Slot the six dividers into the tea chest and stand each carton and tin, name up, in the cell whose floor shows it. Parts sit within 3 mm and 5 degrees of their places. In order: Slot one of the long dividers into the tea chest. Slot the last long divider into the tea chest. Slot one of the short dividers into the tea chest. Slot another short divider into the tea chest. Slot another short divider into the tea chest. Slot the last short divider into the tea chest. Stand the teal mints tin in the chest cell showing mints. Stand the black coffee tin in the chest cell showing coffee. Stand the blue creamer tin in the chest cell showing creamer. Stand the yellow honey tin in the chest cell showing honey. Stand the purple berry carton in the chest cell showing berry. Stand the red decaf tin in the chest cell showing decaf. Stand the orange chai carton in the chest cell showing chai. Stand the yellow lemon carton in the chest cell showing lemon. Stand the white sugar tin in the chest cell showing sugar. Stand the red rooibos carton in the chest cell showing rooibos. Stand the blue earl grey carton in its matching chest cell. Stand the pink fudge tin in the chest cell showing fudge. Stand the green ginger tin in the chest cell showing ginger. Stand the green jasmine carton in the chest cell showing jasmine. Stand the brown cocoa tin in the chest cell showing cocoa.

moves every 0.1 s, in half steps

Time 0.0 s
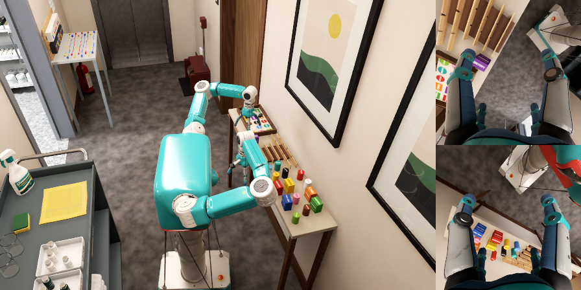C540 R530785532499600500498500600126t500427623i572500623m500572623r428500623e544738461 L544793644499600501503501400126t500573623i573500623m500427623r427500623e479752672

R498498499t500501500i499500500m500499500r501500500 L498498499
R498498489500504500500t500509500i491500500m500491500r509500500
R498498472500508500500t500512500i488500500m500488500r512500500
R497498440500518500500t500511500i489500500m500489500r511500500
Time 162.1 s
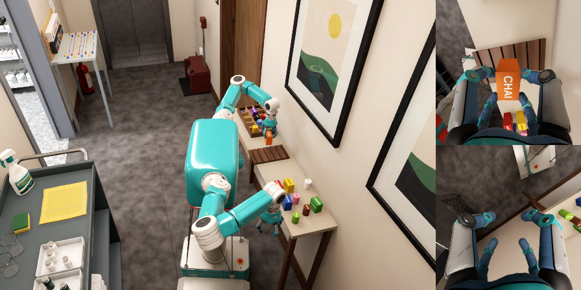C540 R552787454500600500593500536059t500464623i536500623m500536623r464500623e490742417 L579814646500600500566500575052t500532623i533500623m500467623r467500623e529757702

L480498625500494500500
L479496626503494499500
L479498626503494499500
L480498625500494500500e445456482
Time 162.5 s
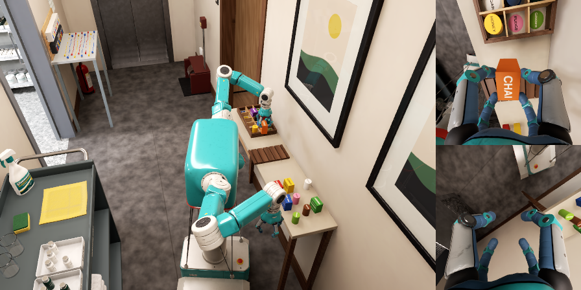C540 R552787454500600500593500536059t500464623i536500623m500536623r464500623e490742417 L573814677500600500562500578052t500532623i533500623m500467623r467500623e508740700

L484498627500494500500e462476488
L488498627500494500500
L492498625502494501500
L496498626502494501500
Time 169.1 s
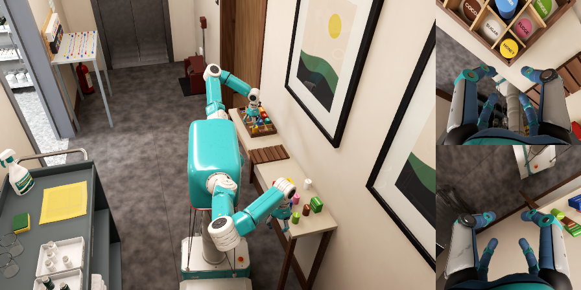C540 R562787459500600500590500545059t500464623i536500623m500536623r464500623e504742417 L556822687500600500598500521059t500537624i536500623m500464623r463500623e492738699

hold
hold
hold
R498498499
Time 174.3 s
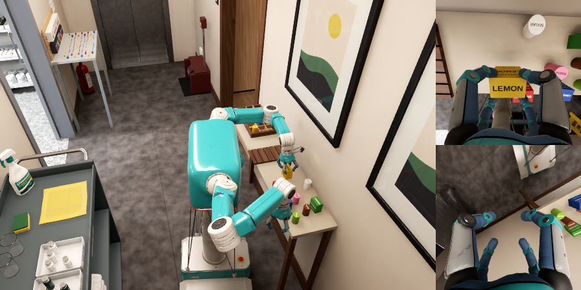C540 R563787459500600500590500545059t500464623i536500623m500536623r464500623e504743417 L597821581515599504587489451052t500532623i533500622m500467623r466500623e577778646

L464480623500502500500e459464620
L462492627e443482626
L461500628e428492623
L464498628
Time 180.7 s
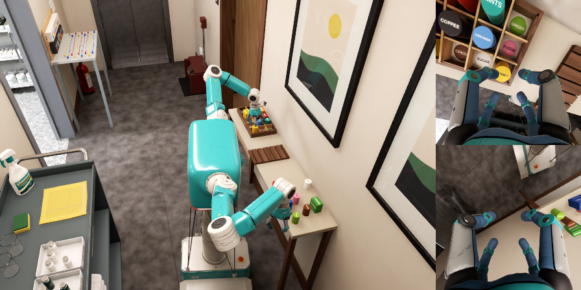C540 R562787459500600500590500545059t500464623i536500623m500536623r464500623e504743417 L564826691513599503598487488048t500531623i530500623m500469623r469500623e492741700

L546498376496466499500t500501501i502500501m500499501r499500501
L549498379494468498500
L552498381494468498500
L552498381496466499500e614578503
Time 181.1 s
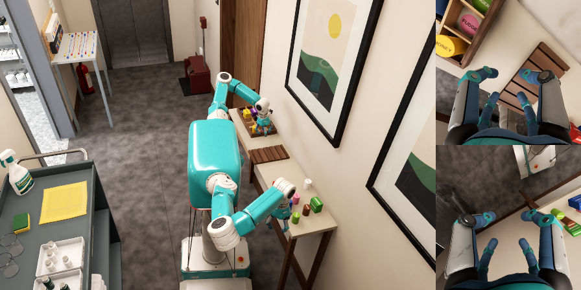C540 R562787459500600500590500545059t500464623i536500623m500536623r464500623e504743417 L576826664513599503598486512050t500532624i531500623m500468623r468500623e509755705

L553496379496466499500e627572485
L555496377494466498500e629566467
L552498378494466498500e628562447
L551498380496468499500
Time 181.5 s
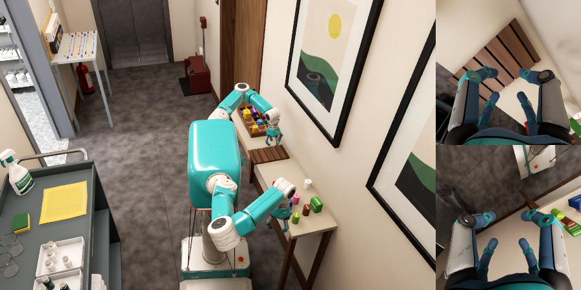C540 R562787459500600500590500545059t500464623i536500623m500536623r464500623e504743417 L588826637514599503592486537050t500532624i532500623m500468624r468500624e538770698

L553496379496468499500
L553500379496468499500
L558498380495468497500
L560498381495468497500
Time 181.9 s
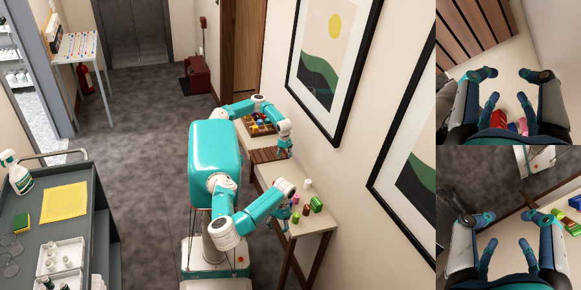C540 R562787459500600500590500545059t500464623i536500623m500536623r464500623e504742417 L601826611514599504580486558050t500532624i532500623m500468624r468500624e562778678

L565496384494468498500
L568498386494468498500
L571498389496468499500
L571500393497470498500
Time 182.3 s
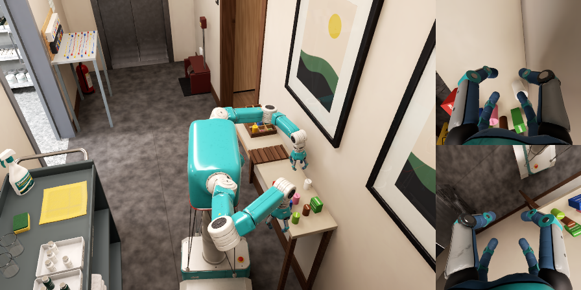C540 R562787459500600500590500545059t500464623i536500623m500536623r464500623e504742417 L617826586514599504563488576050t500532624i532500623m500468624r468500624e576780651

L563510405495474497500
L551520421495478497500
L534524450497488498500
L516524477
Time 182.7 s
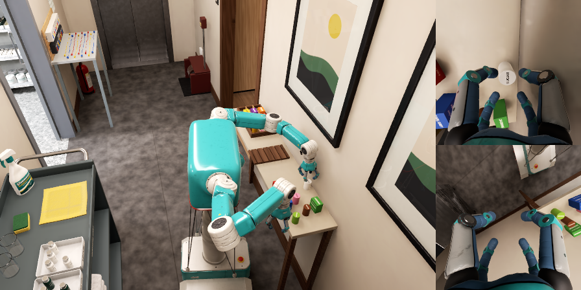C540 R563787459500600500590500545059t500464623i536500623m500536623r464500623e504742417 L627831572515599504553488584050t500532624i532500623m500468624r468500624e579780630

L505514493
hold
L498498499500500500500
hold
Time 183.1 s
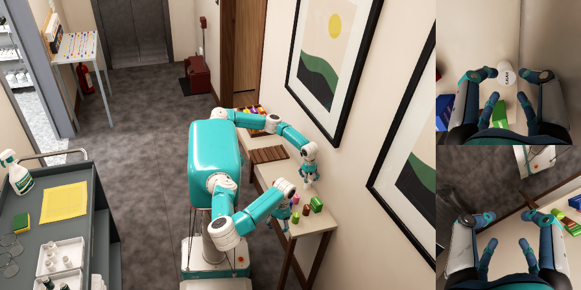C540 R562787459500600500590500545059t500464623i536500623m500536623r464500623e504742417 L627833571515599504553488584050t500532624i532500623m500468624r468500624e579781629

hold
L499496502
hold
hold
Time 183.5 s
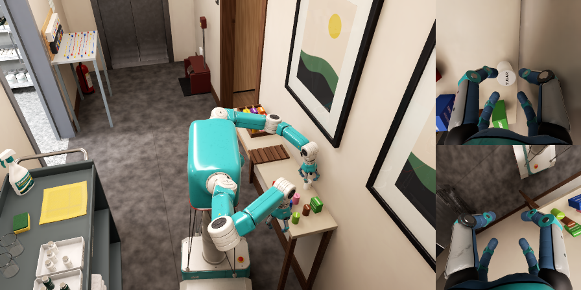C540 R562787459500600500590500545059t500464623i536500623m500536623r464500623e504742417 L627832571515599504553488584050t500532624i532500623m500468624r468500624e579781629

L499514497502500494500
L501532498502500489500t500495500i495500500m500505500r505500500
L499536497503500492500t500494500m500506500r506500500
L500530500t500494500i495500500m500506500r506500500
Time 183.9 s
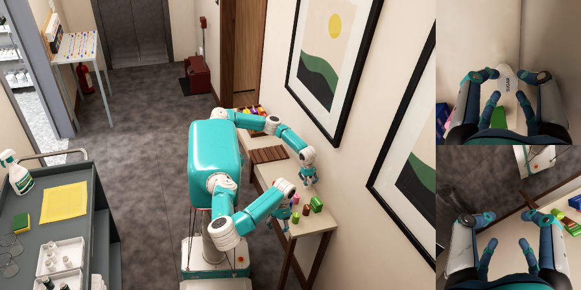C540 R562787459500600500590500545059t500464623i536500623m500536623r464500623e504742417 L628839571520598506552484584042t500527624i528500623m500472624r472500624e578784628

L500516500t500494500i494500500m500506500r506500500
Lt500494500i495500500m500506500r506500500
Lt500494500i494500500m500506500r506500500
Lt500497498i496500498m500504498r504500498
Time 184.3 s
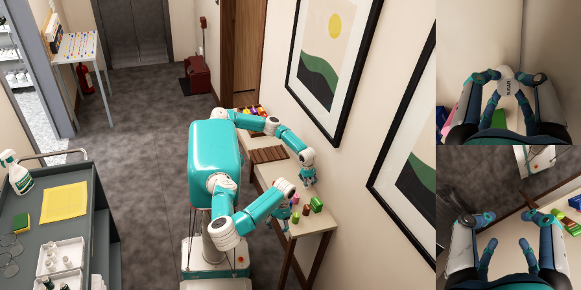C540 R562787459500600500590500545059t500464623i536500623m500536623r464500623e504742417 L628840571520598506552484584035t500523625i525500624m500475624r476500624e578785628

Lt500494497i491500496m500510496r509500496
Lt500490495i486500494m500515493r513500494
Lt500489496i485500494r514500494
Lt500490496m500515494
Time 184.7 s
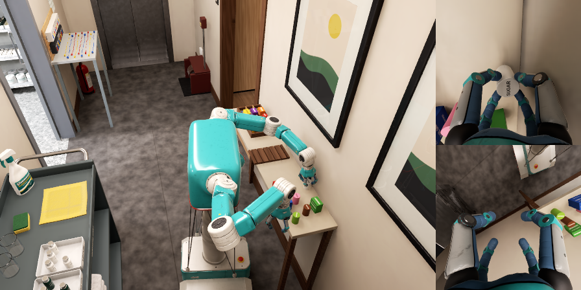C540 R562787459500600500590500545059t500464623i536500623m500536623r464500623e504742417 L628841571520598506552484584033t500522623i524500623m500476623r478500623e578785628

L497494501
L497480501
L499458502500502500500
L493424510502510501500
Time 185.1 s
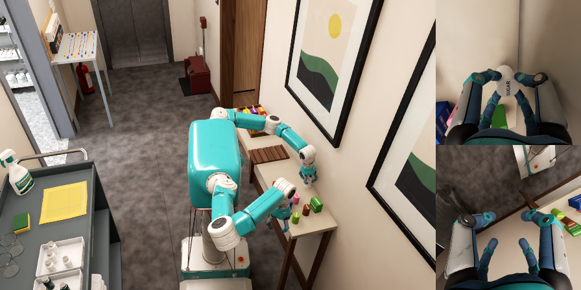C540 R563787459500600500590500545059t500464623i536500623m500536623r464500623e504742417 L628835571520598506553484583033t500522623i524500623m500476623r478500623e578783629

L483398522502520504500
L459406549505542506500
L439430579509564511500
L428462598509574511500
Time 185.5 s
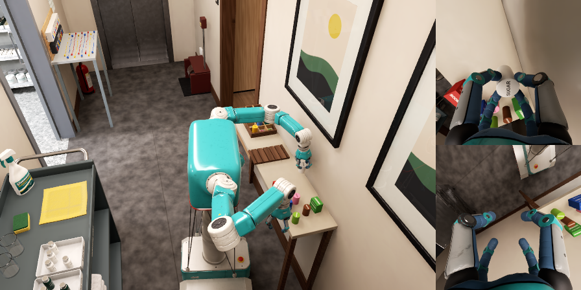C540 R562787459500600500590500545059t500464623i536500623m500536623r464500623e504742417 L618817584516599504581485557033t500522623i524500623m500476623r478500623e578774643

L421486606508574513500
L420498610508574513500
L425500613507576512500
L431500615505576511500
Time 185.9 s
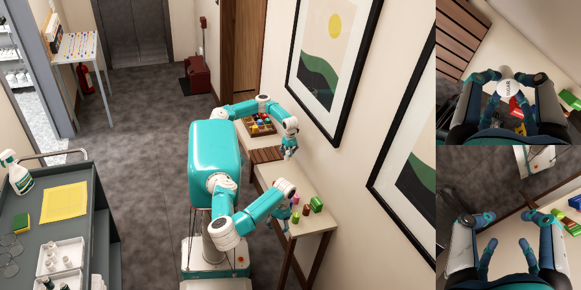C540 R562787459500600500590500545059t500464623i536500623m500536623r464500623e504742417 L601817608508600502600492504033t500522623i524500623m500476623r478500623e568773669

L434498617502576511500
L438498620502576511500
L440500619500576510500
L443500619499576509500
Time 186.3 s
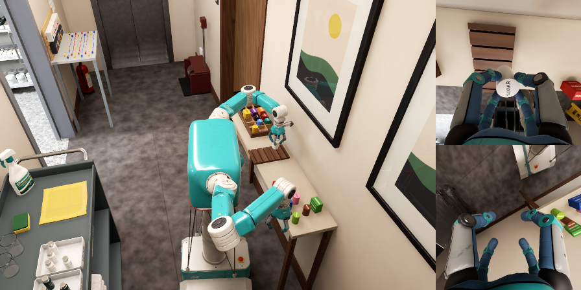C540 R562787459500600500590500545059t500464623i536500623m500536623r464500623e504742417 L587817634501600499586499449033t500522623i524500623m500476623r478500623e548770691

L442498620499576509500
L442496620496576509500
L442498620494576508500
L447498621493576507500
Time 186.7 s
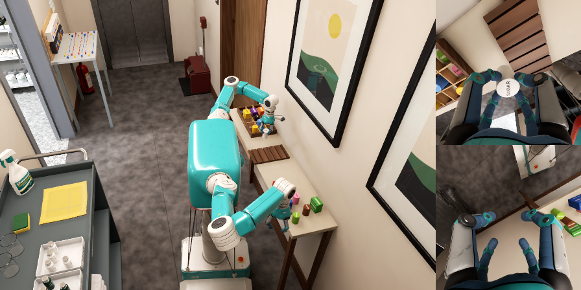C540 R562787459500600500590500545059t500464623i536500623m500536623r464500623e504742417 L574817661493600497545501411033t500522623i524500623m500476623r478500623e522762704

L451498621493576507500
L457498623491576506500
L461498624491574506500
L466500624488576507500i485499494m501515494r513499495
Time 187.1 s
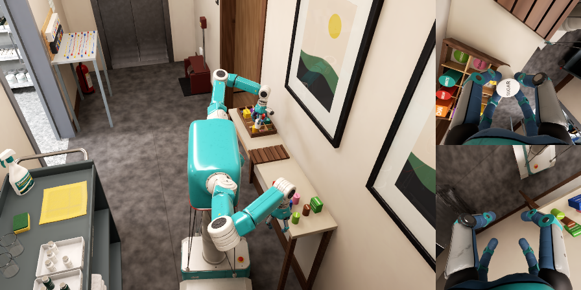C540 R562787459500600500590500545059t500464623i536500623m500536623r464500623e504742417 L564817688486599495491494401033t500522623i524500623m500476623r478500623e504750704

L470506625487574505500i485499494m501515494r512499495
L476526610488562504500i485499494m501515494r512499495
L482544582491548503500i486499494m501515494r513499495
L489546548496528502500i486499494m501515494r513499495
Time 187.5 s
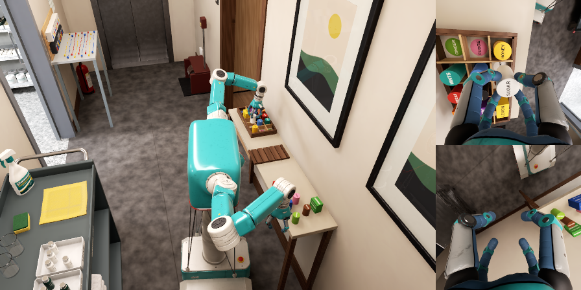C540 R562787459500600500590500545059t500464623i536500623m500536623r464500623e504742417 L559824709480598493452484414033t500522623i524500623m500476623r478500623e501749704

L495536518i485499494m502515494r512499495
L498518503i486499494m502515494r512499495
Li486499494m502515494r512499495
Li486499494m502515494r512499495
Li486499494m502515494r512499495
Li486499494m502515494r512499495
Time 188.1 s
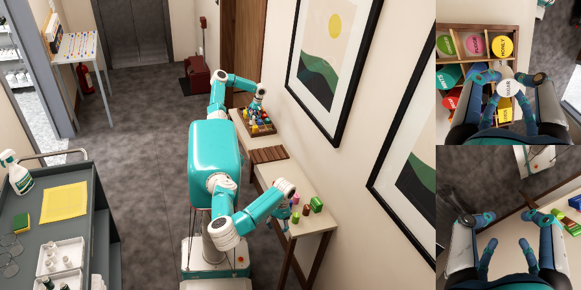C540 R562787459500600500590500545059t500464623i536500623m500536623r464500623e504742417 L559827711480598494451485414033t500522623i524500623m500476623r477500623e502751704

Li486499494m502515494r512499495
Li486499494m502515494r512499495
Li486499494m502515494r512499495
Li486499494m502515493r512499495
Li486499494m502515493r512499495
L500500500i486499494m502515494r512499495
L500508500499500497500i486499494m502515494r512499495
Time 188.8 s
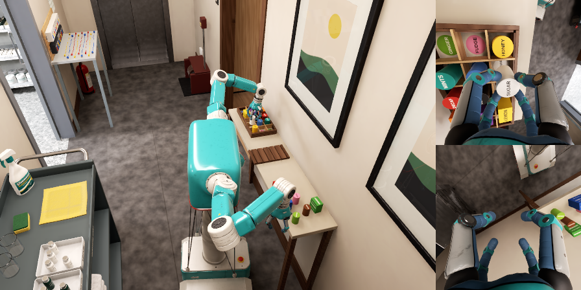C540 R562787459500600500590500545059t500464623i536500623m500536623r464500623e504742417 L559828711480598494451485414033t500522623i524500623m500476623r477500623e502751704

L499520502i486499494m502515494r512499495
L497534501499500497500i486499494m502515494r512499495
L498544499i486499494m502515494r512499495
L498536499501500498500i486499494m502515494r512498495
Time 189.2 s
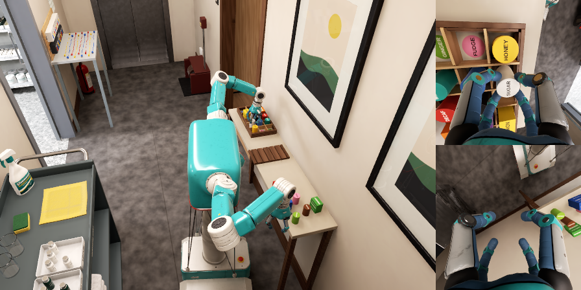C540 R562787459500600500590500545059t500464623i536500623m500536623r464500623e504742417 L559836711482598494450485414033t500522623i524500623m500476623r477500623e503753705

L499522502t500492497i488499495m502512495r510499496
L500510500t500497499i495500499m501505499r504500499
Lt500501500i501500500m500499500r499500500
Lt500502500i502500500m500498500r498500500
Lt500503500i503500500m500497500r497500500
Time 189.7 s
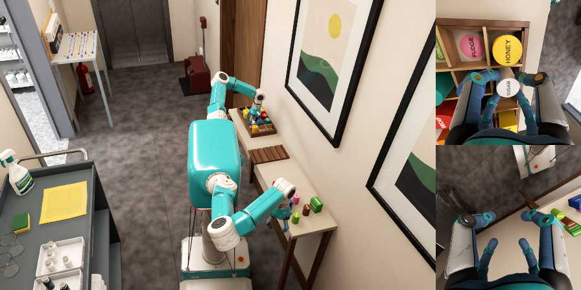C540 R562787459500600500590500545059t500464623i536500623m500536623r464500623e504742417 L559838711482598494450486414037t500525623i526500623m500474623r475500623e504755705

Lt500504500i504500500m500496500r496500500
Lt500504500r496500500
Li502500500m500498500
hold
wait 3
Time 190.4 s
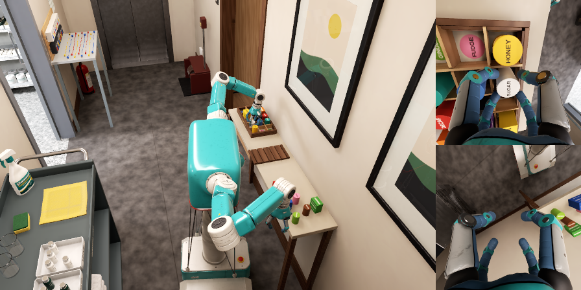C540 R562787459500600500590500545059t500464623i536500623m500536623r464500623e504742417 L559838711482598494450486414045t500529623i529500623m500471623r471500623e504755705

L498482499
L498460499500498500500
L500434490503490499500
L504422473506480499500t500504500i503500500m500497500r496500500
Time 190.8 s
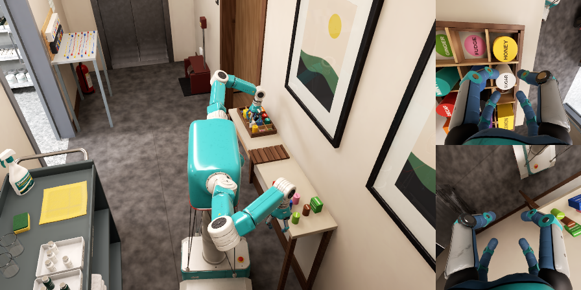C540 R562787459500600500590500545059t500464623i536500623m500536623r464500623e504742417 L559830710483598495453487413045t500529623i529500623m500471623r471500623e502751704

L510446432506472499500t500512500i512500500m500488500r488500500
L516480395506466499500t500512500i512500500m500488500r487500500
L519496380507464497500
L519498377507462497500
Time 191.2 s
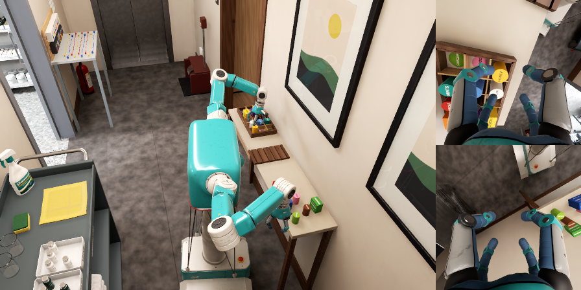C540 R562787459500600500590500545059t500464623i536500623m500536623r464500623e504742417 L563824690485599496475492403067t500541624i540500623m500460624r460500623e502750704

L517496376504462498500e542532507
L517496379504462498500
L519498377504462498500
L519498377504462498500
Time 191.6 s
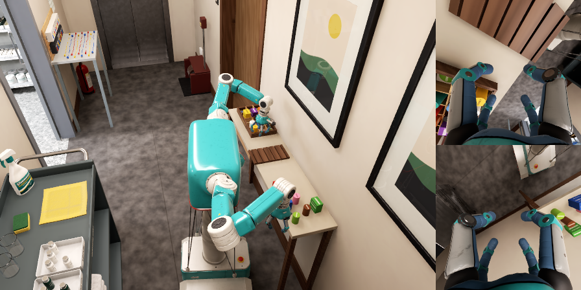C540 R562787459500600500590500545059t500464623i536500623m500536623r464500623e504742417 L567824663488599496503497400069t500541623i542500623m500458623r458500623e515759705

L519496377504462498500
L519496377505462496500
L519498377504462498500e612546453
L517498379502462497500
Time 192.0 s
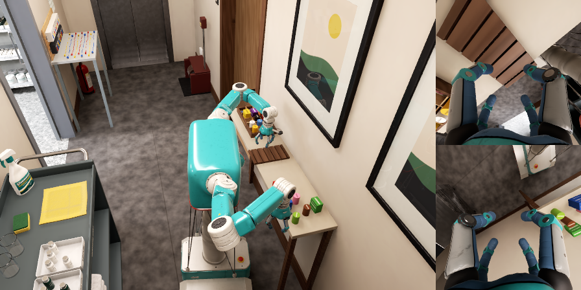C540 R562787459500600500590500545059t500464623i536500623m500536623r464500623e504742417 L572824635491600498530500405069t500541623i542500623m500458623r458500623e538771698

L517498379502462497500
L519498377504462498500
L519496377504462498500
L518496374502462497500
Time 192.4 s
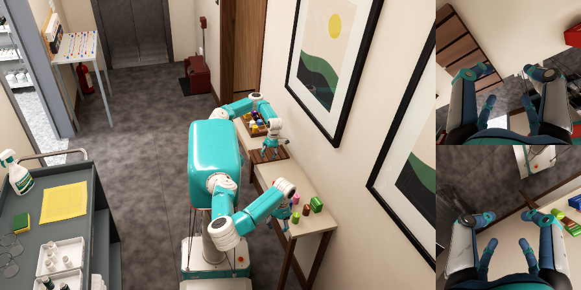C540 R562787459500600500590500545059t500464623i536500623m500536623r464500623e504743417 L576824608494600499555502417069t500542623i542500623m500458623r458500623e561778678

L517498376501462496500
L517498379501462496500
L517496379501462498500
L516498380501464498500
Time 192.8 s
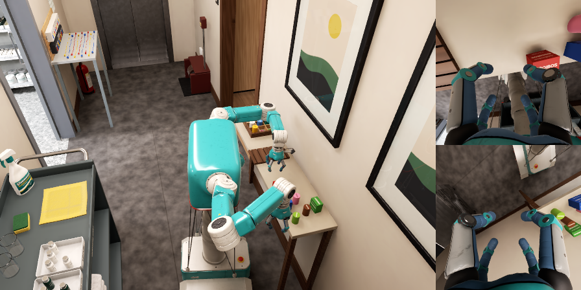C540 R562787459500600500590500545059t500464623i536500623m500536623r464500623e504743417 L581824581497600500577502436069t500542623i542500623m500458623r458500623e575779652

L513508395501468496500
L509516419501472496500
L506522456499482497500
L502524487
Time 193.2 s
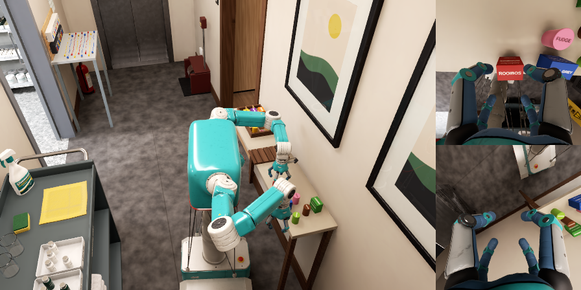C540 R562787459500600500590500545059t500464623i536500623m500536623r464500623e504743417 L584827564500600501588501453069t500542623i542500623m500458623r458500623e579780635

L499516502
hold
hold
hold
hold
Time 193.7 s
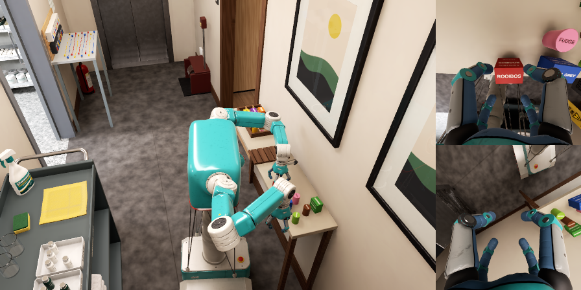C540 R562787459500600500590500545059t500464623i536500623m500536623r464500623e504743417 L584830564500600500588500453069t500542623i542500623m500458623r458500623e578782635

L501516498
L499532497500498500500t500495500i496500500m500504500r504500500
L499536497i495500500m500505500r505500500
L500530500t500494500i495500500m500505500r505500500
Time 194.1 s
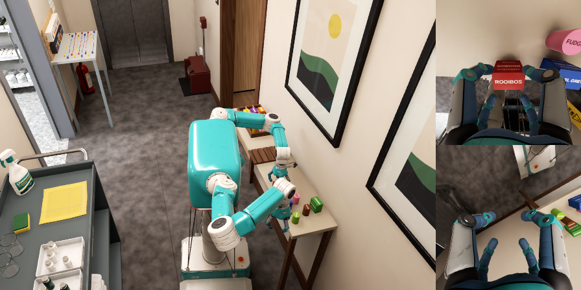C540 R562787459500600500590500545059t500464623i536500623m500536623r464500623e504743417 L584836563500600500589500454064t500538624i539500623m500461623r460500623e578785635

L500516500t500494500i495500500m500506500r505500500
Lt500494500i495500500m500506500r505500500
Lt500494500i494500500m500506500r505500500
Lt500498500i499500500m500502500r501500500
Lt500495498i494500498m500507498r506500498
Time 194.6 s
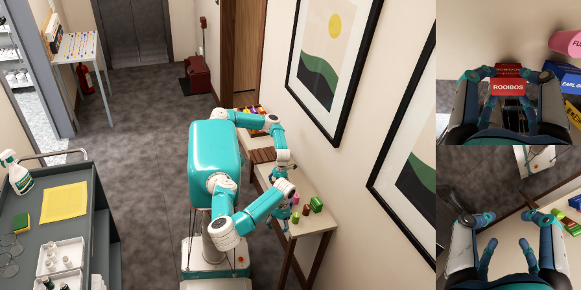C540 R562787459500600500590500545059t500464623i536500623m500536623r464500623e504743417 L584838563500600500589500453054t500533624i535500624m500466624r464500624e578786635

Lt500491497i489500497m500512497r512500497
Lt500489496i485500496m500515495r515500496
hold
L497494501i487500496
L497480501
